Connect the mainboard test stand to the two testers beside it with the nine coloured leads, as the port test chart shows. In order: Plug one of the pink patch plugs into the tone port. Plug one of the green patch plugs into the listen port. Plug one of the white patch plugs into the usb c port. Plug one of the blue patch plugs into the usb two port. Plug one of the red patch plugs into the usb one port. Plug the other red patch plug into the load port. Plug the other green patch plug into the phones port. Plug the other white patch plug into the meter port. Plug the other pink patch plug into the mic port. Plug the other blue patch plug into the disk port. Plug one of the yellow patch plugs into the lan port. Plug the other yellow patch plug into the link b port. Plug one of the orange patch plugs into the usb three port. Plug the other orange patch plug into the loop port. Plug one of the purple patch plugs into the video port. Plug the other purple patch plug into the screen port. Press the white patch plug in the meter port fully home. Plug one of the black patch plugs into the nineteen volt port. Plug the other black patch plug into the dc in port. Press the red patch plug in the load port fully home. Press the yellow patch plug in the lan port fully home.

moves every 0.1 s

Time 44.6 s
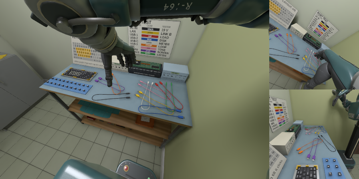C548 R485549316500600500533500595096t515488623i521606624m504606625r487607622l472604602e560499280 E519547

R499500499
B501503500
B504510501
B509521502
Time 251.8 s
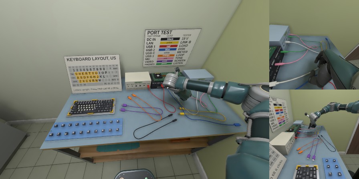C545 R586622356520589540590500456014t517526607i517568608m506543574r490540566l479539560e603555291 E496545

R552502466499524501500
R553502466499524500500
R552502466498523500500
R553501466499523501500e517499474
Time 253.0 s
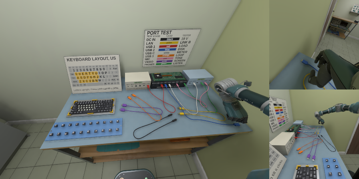C545 R651626316540591506514500401014t517526607i517568608m506543574r490540566l479539560e620557262 E496545

R514513490500506500500
R503510496500502500500
hold
hold
R499499499
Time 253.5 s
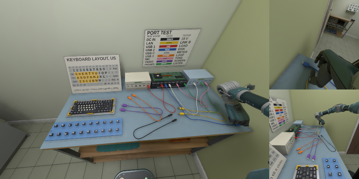C545 R653630315540591505511500401014t517526607i517568608m506543574r490540566l479539560e620558262 E496545

hold
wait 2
R504505496499502500500
R508511494498503499500
R513517492497505499500
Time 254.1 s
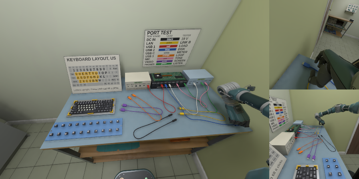C545 R655631314540591503510499400014t517526607i517568608m506543574r490540566l479539560e620559264 E496545

R514520491496506500500
R512521492497505500500
R506520495
R502515497500501500500
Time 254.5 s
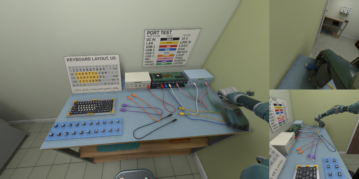C545 R660641311541591496503495400014t517526607i517568608m506543574r490540566l479539560e618562268 E496545

R500511498
hold
hold
hold
Rt499502501i500497500
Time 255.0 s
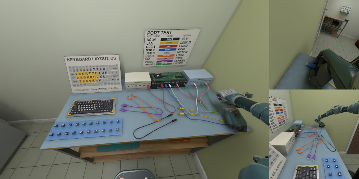C545 R661643311541591496502495400014t518527606i517568608m506543574r490540566l479539560e617563270 E496545

R499499499t499504501i501495500
Ri501495500
Rt499504500i501495500
R499500497i500495500
